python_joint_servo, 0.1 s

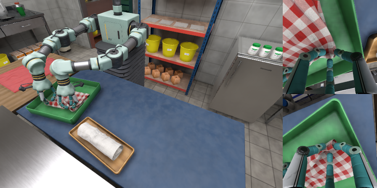R joints 90 0 -102 29 -109 86 -39, 719 -73 43, 20 4 -98, -71 -68 -18, 26, tips 0 -21 146, 18 10 146, -18 10 147. L joints 84 9 -82 53 -141 103 115, 680 82 45, 20 5 -98, -22 97 0, 26, tips 0 22 147, 18 -11 147, -17 -10 147. Torso joints 304. Base. Camera 927 698 647, -63 -34 -70, -49 87 1
right.servo_j([1.569, 0.006, -1.772, 0.508, -1.896, 1.502, -0.681])
right.gripper.move(0.026)
right.move_thumb(0.000, -0.021, 0.146)
right.move_index(0.018, 0.010, 0.146)
right.move_middle(-0.018, 0.010, 0.147)
left.servo_j([1.469, 0.150, -1.436, 0.926, -2.464, 1.794, 2.007])
left.gripper.move(0.026)
left.move_thumb(0.000, 0.022, 0.147)
left.move_index(0.018, -0.011, 0.147)
left.move_middle(-0.017, -0.010, 0.147)
torso.move(0.304)
base.move(0.000, 0.000, 0.000)

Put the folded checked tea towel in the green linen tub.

right.servo_j([1.650, 0.086, -1.781, 0.690, -1.899, 1.562, -0.610])
right.gripper.move(0.055)
right.move_thumb(0.000, -0.039, 0.146)
right.move_index(0.033, 0.019, 0.146)
right.move_middle(-0.034, 0.019, 0.147)
left.servo_j([1.536, 0.178, -1.448, 1.006, -2.443, 1.880, 2.011])
left.gripper.move(0.054)
left.move_thumb(0.000, 0.038, 0.147)
left.move_index(0.033, -0.020, 0.147)
left.move_middle(-0.032, -0.019, 0.147)
